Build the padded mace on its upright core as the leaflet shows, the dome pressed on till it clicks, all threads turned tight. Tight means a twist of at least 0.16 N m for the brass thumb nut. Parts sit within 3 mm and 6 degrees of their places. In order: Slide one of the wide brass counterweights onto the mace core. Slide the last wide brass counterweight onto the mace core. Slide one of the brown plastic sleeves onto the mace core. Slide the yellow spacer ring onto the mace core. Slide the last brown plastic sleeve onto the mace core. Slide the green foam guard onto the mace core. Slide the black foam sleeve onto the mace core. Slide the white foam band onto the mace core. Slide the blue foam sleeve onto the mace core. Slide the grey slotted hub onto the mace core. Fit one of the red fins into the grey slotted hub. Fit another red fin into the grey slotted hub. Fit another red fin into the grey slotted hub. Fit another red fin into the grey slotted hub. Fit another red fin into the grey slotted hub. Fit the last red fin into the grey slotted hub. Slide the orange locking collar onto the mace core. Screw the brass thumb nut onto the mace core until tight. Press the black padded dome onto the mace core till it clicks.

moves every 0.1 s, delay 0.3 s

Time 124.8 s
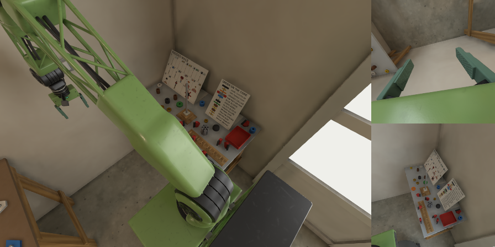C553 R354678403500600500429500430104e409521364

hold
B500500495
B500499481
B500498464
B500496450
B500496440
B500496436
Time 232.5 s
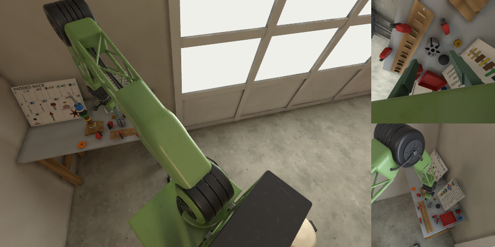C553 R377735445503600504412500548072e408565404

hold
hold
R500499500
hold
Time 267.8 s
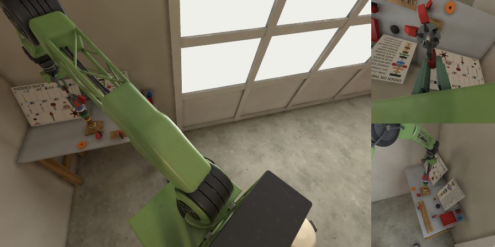C553 R322679446500600500428500430015e397553384

R500520500
R500525501
R500524501
R500521500
R500518500
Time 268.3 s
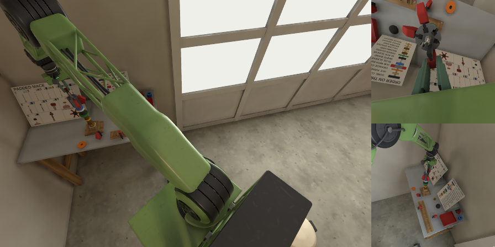C553 R322684446500600500428500430015e396555385

R500510500
hold
hold
R500501500500500500513
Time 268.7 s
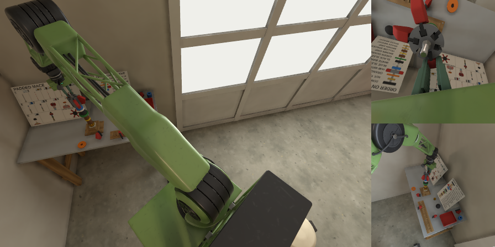C553 R322693446500600500428500430015e394561387

hold
hold
hold
hold
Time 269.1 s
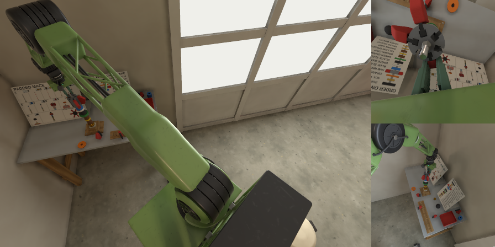C553 R322694446500600500428500430015e394561387

hold
hold
R502486502
R505474504
R512474506499501500500
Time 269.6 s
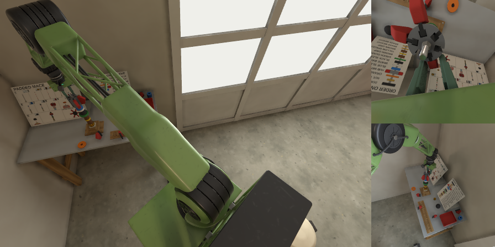C553 R322694446500600500428500430028e394561387

R519486510498502499500
R528499514498502497500
R537508516497503496500
R543518516495505496500
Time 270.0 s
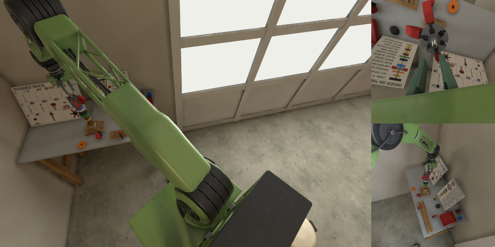C553 R326685448500600499427500431028e397556387

R546523514494506496500
R548525511494506495500
R548524508494507495500
R549525505493508495500
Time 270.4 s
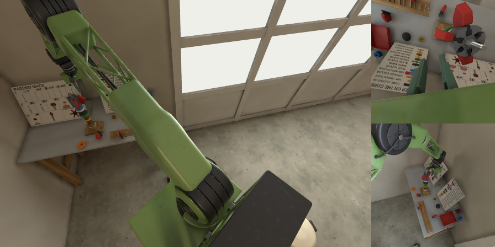C553 R343690455505600493423500436028e404555394

R550525503492508495503
R549525501492508495500
R548524499492509495500
R548525497492510495500
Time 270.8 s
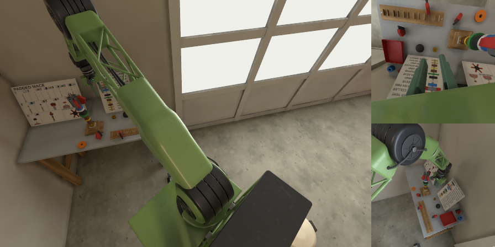C553 R367702458512597481416499446028e414560407

R547526497492510495500
R545529496492509496500
R543530496493509497500
R540534496493509497500
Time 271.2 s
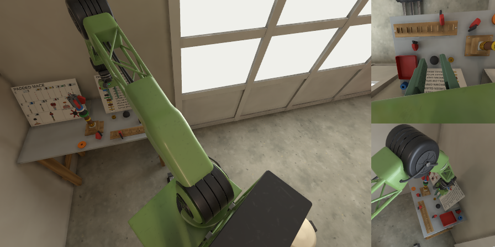C553 R386712457514594469409500457031e420564414

R536538497494508498500
R529542498495506499500
R521542499496505499500
R512536499497503499500
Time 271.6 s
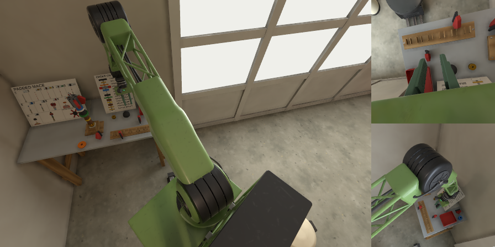C553 R406729455513589456404500472031e431577427

R506526500
R502513500
hold
hold
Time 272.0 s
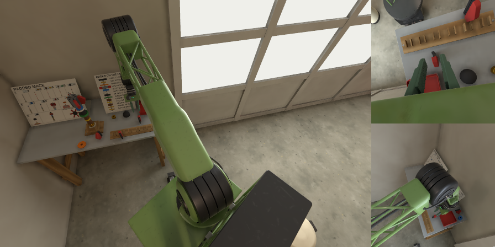C553 R412743455512586451403500476031e434588433

hold
hold
hold
R500509500
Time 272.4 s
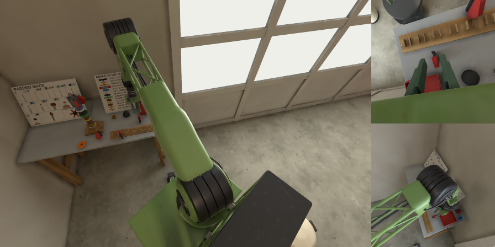C553 R413745455512587451403500476031e434591434

R500519500
R500527500500501500500
R500528500500501500490
R500522501
R500515500
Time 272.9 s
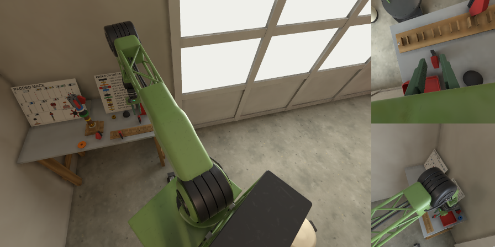C553 R413751455512587451403500476031e433595435

R500507500
hold
hold
R500500500500500500487
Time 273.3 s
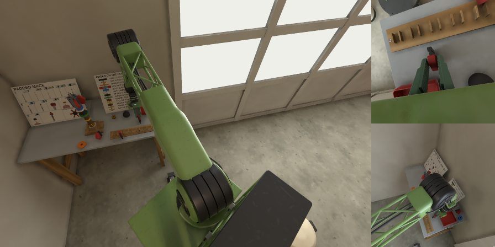C553 R413760455511586451403500477021e433603436

hold
hold
hold
hold
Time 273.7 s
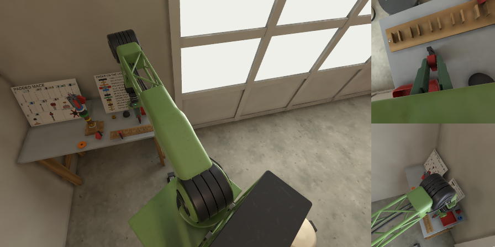C553 R412760455511586451403500477016e433604437

hold
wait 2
R499484500
R498466500
R497452499500502500500
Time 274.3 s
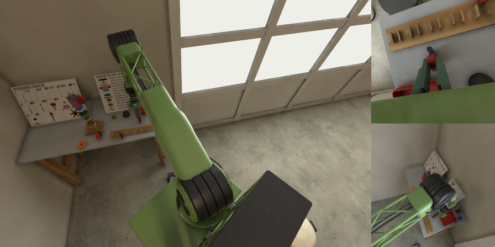C553 R412760455511587451403500477015e433604437

R495449499500504500500
R491446499500506500500
R488446498499507500500
R484447498499507499500
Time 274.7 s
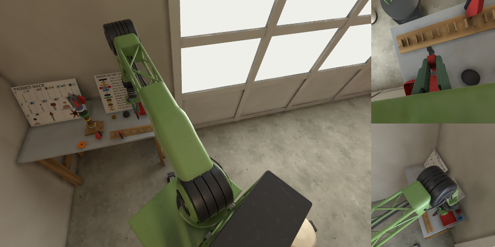C553 R411741455510587451402500480015e434587433

R481449498499507500500
R476450497500508500500
R473452497500509500500
R469454496499509500500
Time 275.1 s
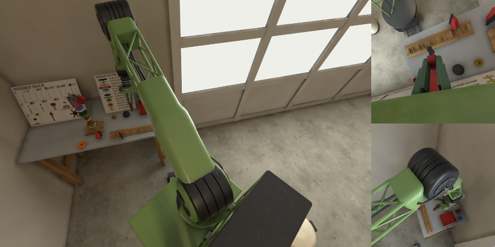C553 R405720454506587451401500489015e435573428

R467457497499509500500
R463460496500509500500
R458463495500509501500
R455467496500509501500
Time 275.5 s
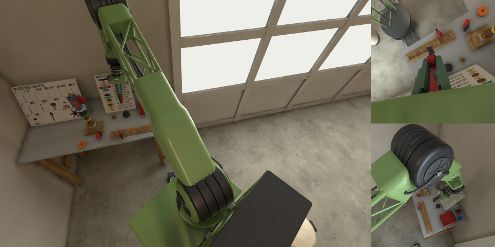C553 R391697453498587450400501504015e433556418

R453471495499509500500
R451475495499508500500
R449479494500507501500
R447484495500507501500
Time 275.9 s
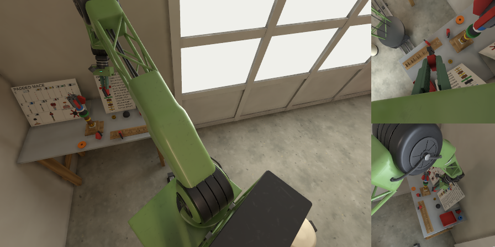C553 R371682450491587451402501518015e427551411

R447487494500506500500
R449493495500504501500
R453498495500502501500
R465504496
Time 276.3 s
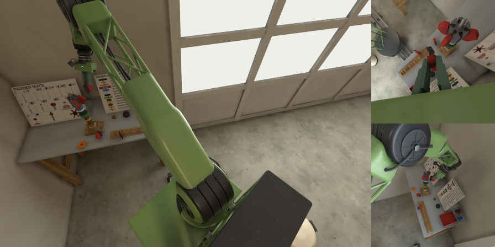C553 R348674448487587452404501528015e417553405

R478506497
R491504499
hold
R500500500
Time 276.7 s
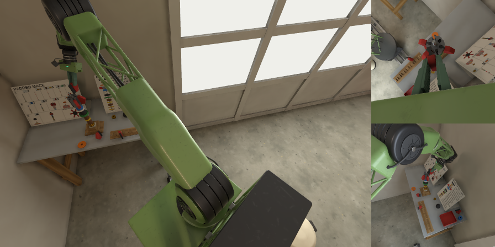C553 R333674446486587452404501529015e410560403

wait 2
R500502500
R499505500
R499506500
R500506500
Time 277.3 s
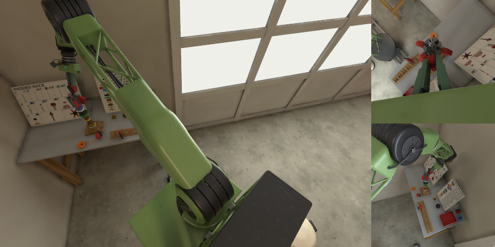C553 R332675446485587452404500530015e409562403

R501505499
R500505500
R500503500
hold
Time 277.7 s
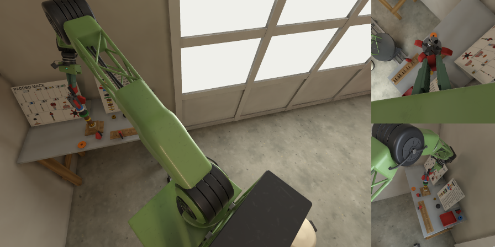C553 R332677446485587452404500530015e408563404

R500500500
hold
hold
hold
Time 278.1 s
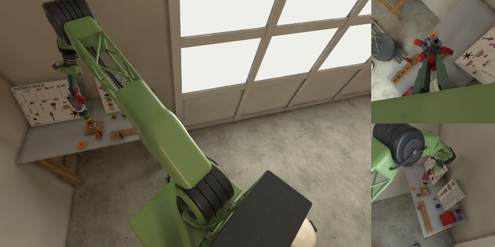C553 R332678446485587452404500530015e408564404

R500509500
R500519500
R500525500
R500524500500499500500
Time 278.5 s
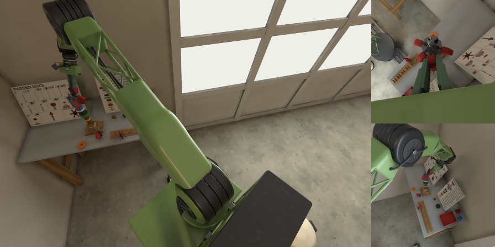C553 R331679446485587452404500530015e408564404

R500522500500498500500
R499518500500498500500
R499509500
hold
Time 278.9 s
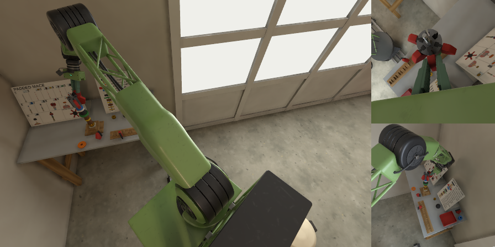C553 R332689446486586452404500528015e406570406

hold
R500501500500500500513
hold
hold
hold
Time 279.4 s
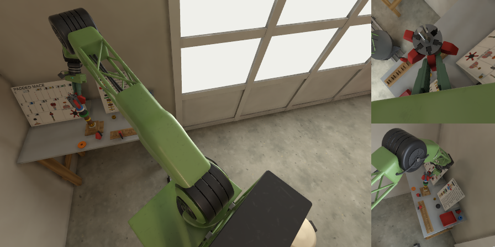C553 R331693446486586451404500527015e405573407

hold
hold
R503488506
R507477511
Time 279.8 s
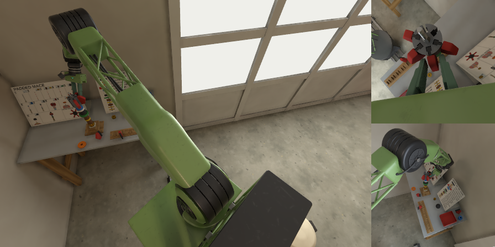C553 R331693446486586452404500527028e405574407

R514473509500498500500
R519476504500495500500
R526484496500494500500
R532495489501493500500
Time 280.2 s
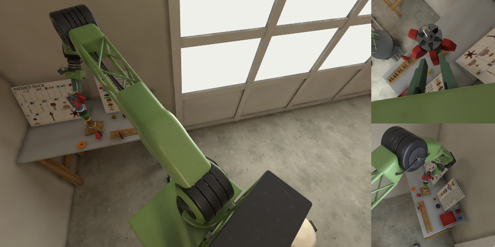C553 R333687449486586452404500527028e407571407

R536506481501490500500
R539516476500487499500
R540524474500486499500
R538529475500485499503
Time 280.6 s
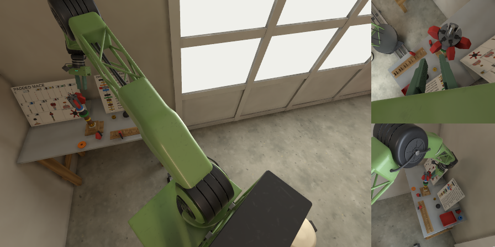C553 R346682446491587451401499517028e412561406

R535532477500484499503
R532536479500484500500
R529539480500484500500
R527541481500485499500
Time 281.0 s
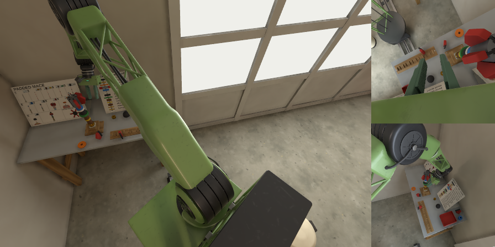C553 R365694434504587451400500492031e415556405

R524543482500486499500
R522545485500486499500
R519546486500487500500
R515548487500489500500
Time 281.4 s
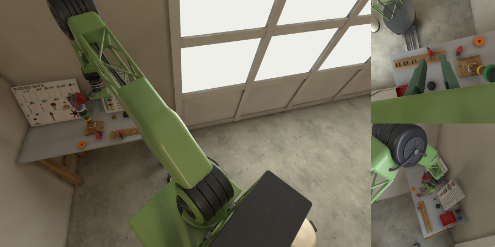C553 R377713425515587453405500470031e411563406

R512546490500492500500
R508542492500495500500
R504532495
R501522497501499500500
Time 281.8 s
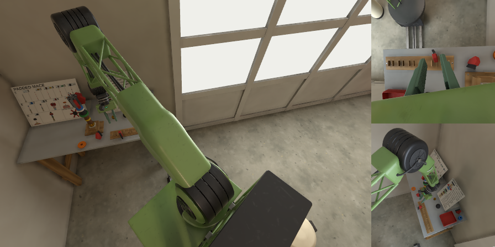C553 R384731420522587455411500455031e407572408

R500510499
hold
R500500500
hold
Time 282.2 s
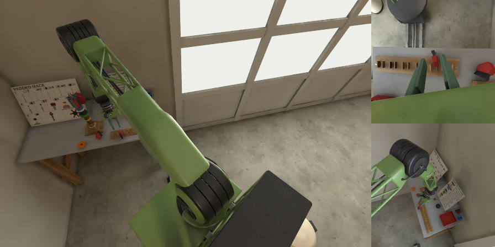C553 R385744418524587456412500452031e403584410

R500502500
R500509500
R501518500500501500500
R501525500
R501527500500501500490
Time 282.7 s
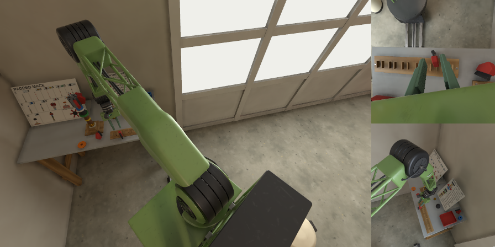C553 R385745418524587456412500452031e403586410

R500523499
R500516500
R500508500500500500500
hold
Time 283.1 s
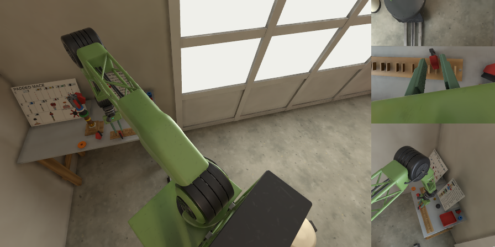C553 R386755418523587456412500453028e402595412

hold
R500499500500500500487
hold
R500500500
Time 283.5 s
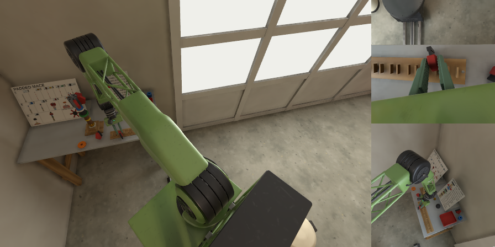C553 R386759418523587456412500453021e401597412

hold
hold
hold
hold
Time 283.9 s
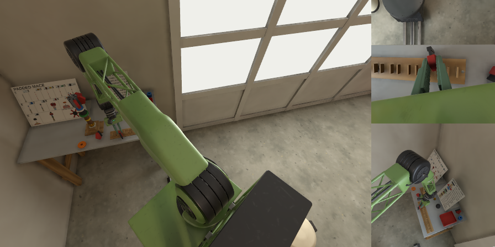C553 R385758418523587456412500453015e401597413

hold
R500482500
R499463500500499500500
R498451500501496500500
R497450499501492500500
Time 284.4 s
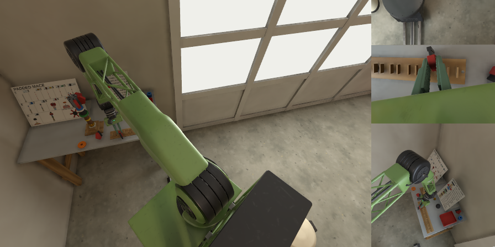C553 R386756418523586456412500453015e402594412

R495448499500489500500
R495448499500486500500
R493449499500484500500
R490450499501482500500
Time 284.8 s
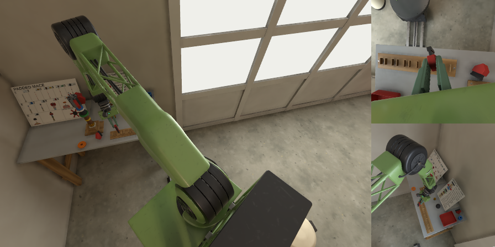C553 R384736418526587459416500446015e403580407

R488453499501482500500
R486456499500482500500
R483459499500482500500
R481460499500482500500
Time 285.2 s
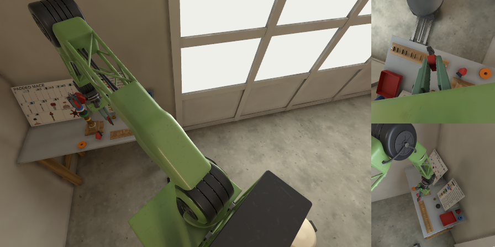C553 R381714417535588468432500427015e403562397

R479462499500482500500
R476463500500482499500
R471466500500482499500
R467468501500482499500
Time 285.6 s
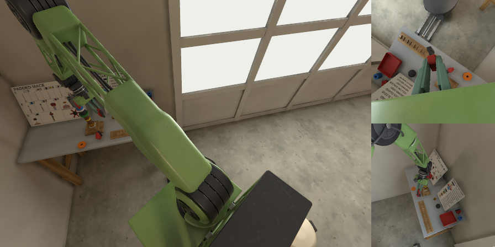C553 R373695417542588479455500411015e401549386

R463472503500481499500
R458475505500482499500
R454481508500483499500
R452487512500483499500
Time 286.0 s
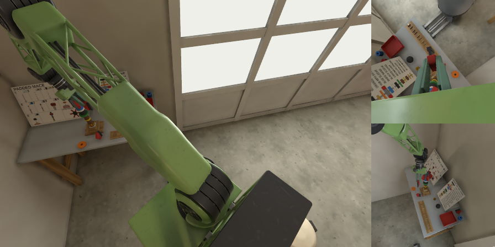C553 R359680418547588491481500402015e397543376

R451493518501484499500
R452498523501486499500
R459503528501490500500
R467506530500492500500
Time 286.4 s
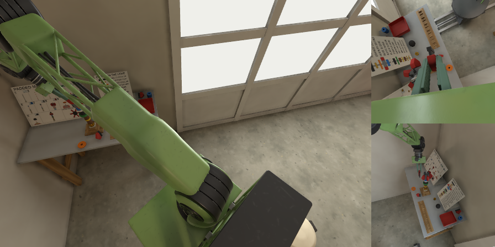C553 R339672422549587503508499400015e389549369

R480508524
R490510515501499500500
R497506508
hold
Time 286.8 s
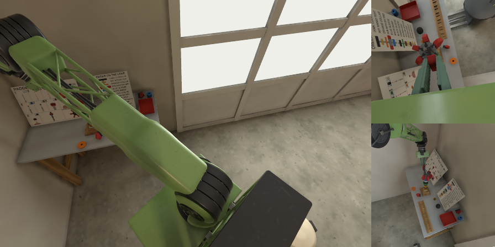C553 R322673434549586511523499403015e379569372

hold
hold
R500501500
R501503500
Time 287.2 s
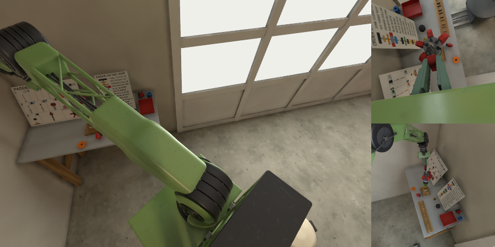C553 R321675436549586512523500403015e378571373

R501505501
R501506501
R500506500
R500505500
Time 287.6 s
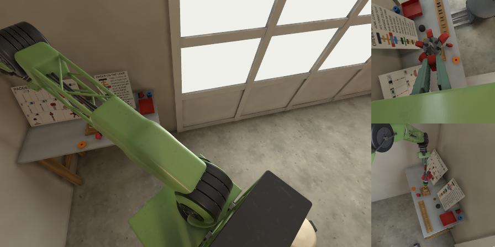C553 R321676436549586511523500403015e378571373

R500505500
hold
hold
R500500500
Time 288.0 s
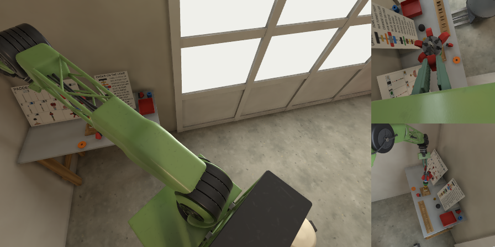C553 R321678436549586511523500403015e378573374

hold
R500502500
R500509500
R500518500
R500524500500499500500
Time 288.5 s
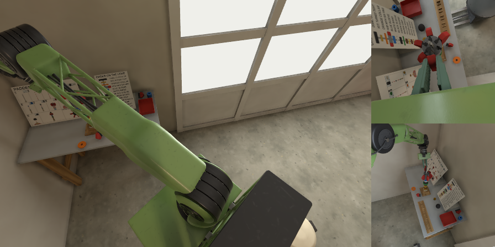C553 R321679436549586511523500403015e378573374

R500524500
R500521500500499500500
R500518500500499500500
R500511499
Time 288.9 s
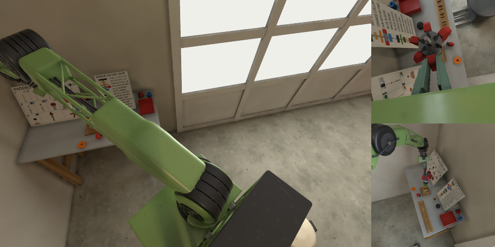C553 R321688436549586512523500403015e376578375

hold
hold
hold
R500501500500500500513
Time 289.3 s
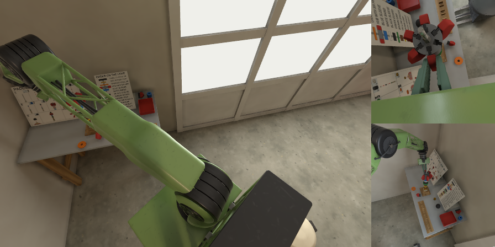C553 R321693436549586512524500403015e375581375

hold
hold
hold
hold
hold
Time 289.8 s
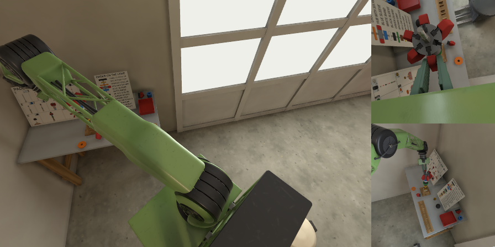C553 R321693436549586512524500403023e375581375

R495488498500498500500
R490476496500497500500
R493474491500495500500
R501483488500493500500
